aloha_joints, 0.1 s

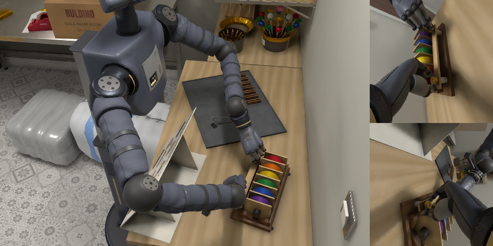R joints 74 52 -110 92 133 -40 -128, 477 -179 79, 37 25 -89, -57 82 0, 10, tips 16 27 124, 16 62 125, 7 44 73, -10 40 65, -22 39 59. L joints 48 31 -82 105 21 -51 8, 501 21 78, 40 16 -90, -37 93 0, 9, tips 16 -31 124, 15 -67 125, 7 -44 73, -10 -41 65, -21 -39 59. Torso joints 845. Base. Camera 569 -931 1170, -25 67 -69, 95 31 -4
[0.832, 0.547, -1.432, 1.827, 0.365, -0.883, 0.141, 0.09, 0.016, -0.031, 0.124, 0.015, -0.067, 0.125, 0.007, -0.044, 0.073, -0.010, -0.041, 0.065, -0.021, -0.039, 0.059, 1.296, 0.914, -1.928, 1.599, 2.322, -0.696, -2.228, 0.11, 0.016, 0.027, 0.124, 0.016, 0.062, 0.125, 0.007, 0.044, 0.073, -0.010, 0.040, 0.065, -0.022, 0.039, 0.059, 0.845, 0.000, 0.000, 0.000]

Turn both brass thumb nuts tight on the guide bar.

[0.985, 0.608, -1.579, 1.782, 0.685, -0.626, -0.203, 0.00, 0.016, -0.046, 0.119, 0.018, -0.049, 0.120, 0.007, -0.044, 0.070, -0.010, -0.041, 0.063, -0.020, -0.039, 0.057, 1.339, 0.947, -2.010, 1.699, 2.279, -0.488, -2.042, 0.00, 0.017, 0.041, 0.120, 0.018, 0.051, 0.121, 0.007, 0.044, 0.070, -0.010, 0.040, 0.062, -0.021, 0.040, 0.056, 0.844, 0.000, 0.000, 0.000]
